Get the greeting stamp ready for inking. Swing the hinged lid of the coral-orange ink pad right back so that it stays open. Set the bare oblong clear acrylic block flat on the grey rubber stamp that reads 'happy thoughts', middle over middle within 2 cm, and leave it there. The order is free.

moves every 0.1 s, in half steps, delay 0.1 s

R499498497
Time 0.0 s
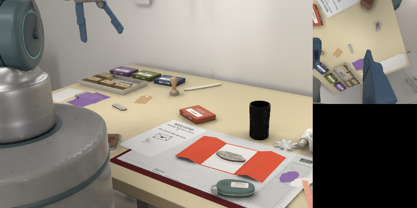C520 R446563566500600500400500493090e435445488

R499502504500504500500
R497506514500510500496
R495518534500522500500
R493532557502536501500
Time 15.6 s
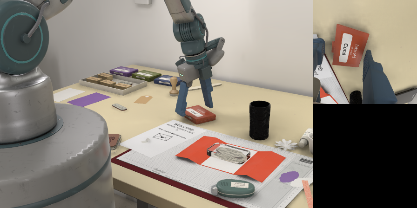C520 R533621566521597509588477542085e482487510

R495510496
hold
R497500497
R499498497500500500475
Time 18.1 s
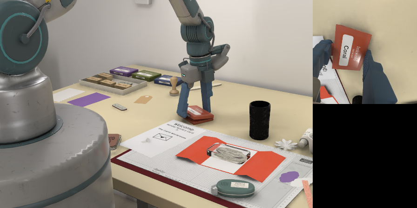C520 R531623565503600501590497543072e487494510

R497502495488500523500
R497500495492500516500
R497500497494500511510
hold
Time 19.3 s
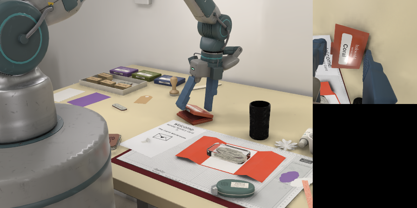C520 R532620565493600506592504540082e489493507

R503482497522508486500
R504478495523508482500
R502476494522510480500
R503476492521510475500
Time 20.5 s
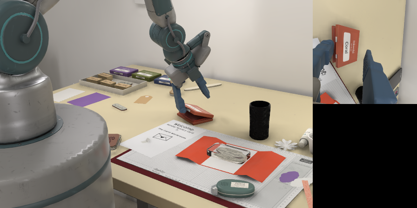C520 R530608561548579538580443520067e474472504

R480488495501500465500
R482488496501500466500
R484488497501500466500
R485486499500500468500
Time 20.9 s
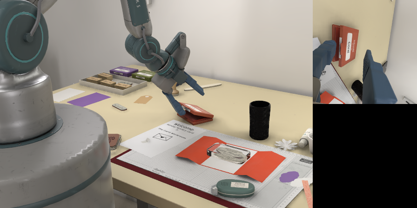C520 R526606560566564539563424518066e468476511

R485488499498500470500
R485488499499500472500
R485490499498500474500
R490492499499500483500
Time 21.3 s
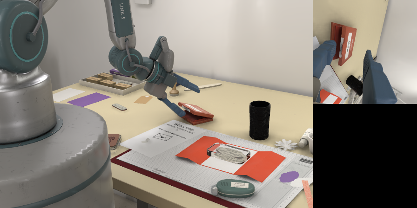C520 R523604561578549539545413520066e463481517

hold
hold
hold
R505500504
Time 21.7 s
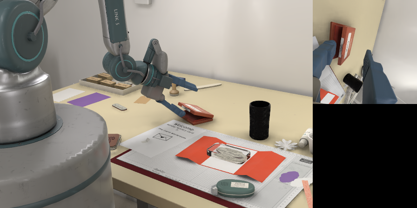C520 R523604560580546538541411520066e462482518

R513504506
R516500508
R515490505502498501500
R513476505
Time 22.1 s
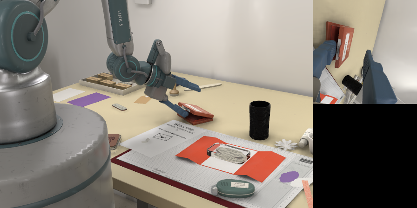C520 R526604562580545539541411520066e464483518

R513466505
R516462508
R523462512
R531466515
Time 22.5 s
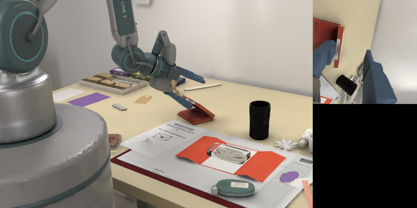C520 R531596565580545539541411520066e465478514

R540468518
R546478520
R548490521
R548502521
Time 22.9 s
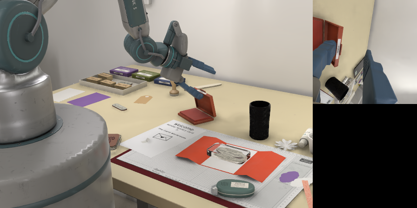C520 R540593569580546539541411520066e469477511

R547512522
R544520519
R540524518501500498500
R529524514
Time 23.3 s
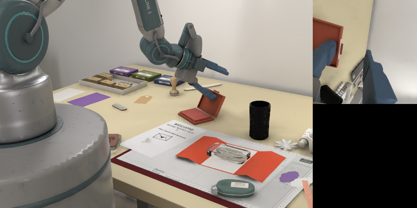C520 R550598574580545539541411519066e475484513

R520524509
R511520504
R508518503500500500500
R506516502
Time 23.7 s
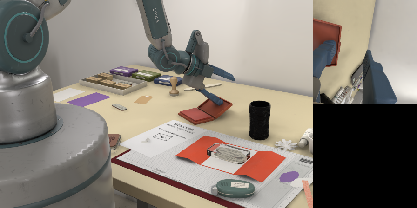C520 R553603576580545539541411520066e478490514

R504512501
hold
R499500497
hold
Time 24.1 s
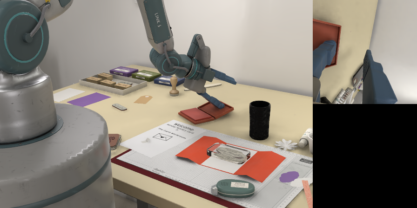C520 R554605576580545539541411520066e478492515

hold
hold
R496486494
R492472493500500500508
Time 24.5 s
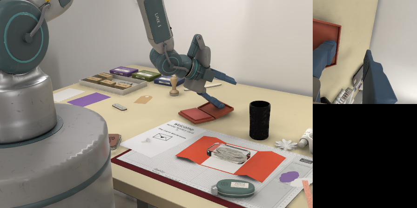C520 R554604576580545539541411520066e478491515

R482448490
R475430487500500500515
R462416481
R455412476500500500506
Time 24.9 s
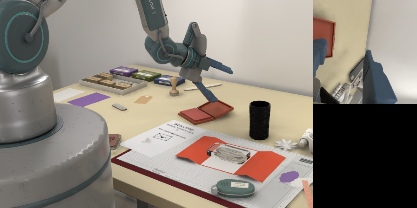C520 R549591573580545539541411520081e473479510

R451416475
R453428476
R463448483
R479468488
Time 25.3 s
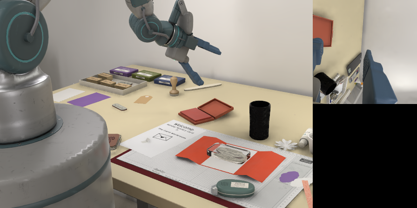C520 R539577569580546539541411520087e465465503

R491484495
hold
hold
hold
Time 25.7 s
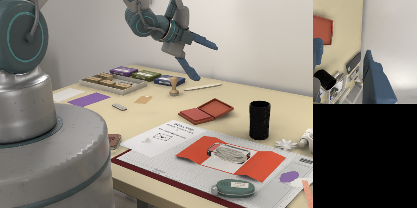C520 R538575568580546539541411520087e464464502

hold
hold
hold
hold
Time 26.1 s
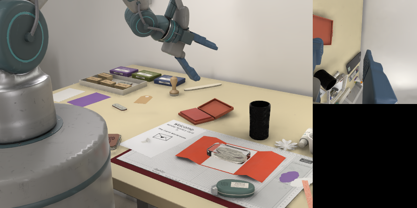C520 R538575568580546539541411520087e464464502

hold
hold
hold
hold
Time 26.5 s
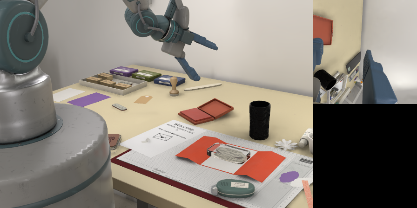C520 R538575568580546539541411520087e464464502

done
